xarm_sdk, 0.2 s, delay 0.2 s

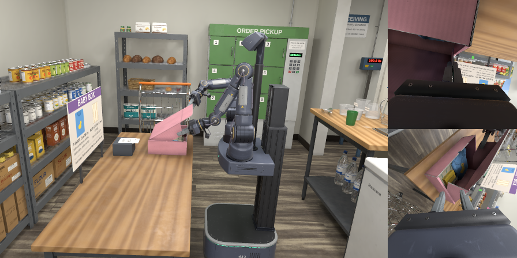R 380 -221 193, 40 67 -62, 22 59 78, 36. L 422 147 129, 91 4 -42, -9 99 -10, 2. Base. Camera 308 1757 666, 2 -95 -30, -100 -3 4
right.set_servo_cartesian([379.7, -220.9, 193.1, 128.7, 5.4, 153.4])
right.set_gripper_position(281)
left.set_servo_cartesian([421.7, 146.9, 129.4, -166.7, 64.3, -162.5])
left.set_gripper_position(17)
base.move(0.0, 0.0, 0.0)

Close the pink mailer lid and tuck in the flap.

right.set_servo_cartesian([377.1, -224.8, 206.1, 119.4, -7.4, 155.1])
left.set_servo_cartesian([422.0, 146.9, 128.8, -166.4, 64.0, -162.2])
left.set_gripper_position(3)
base.move(0.0, -0.2, 0.0)
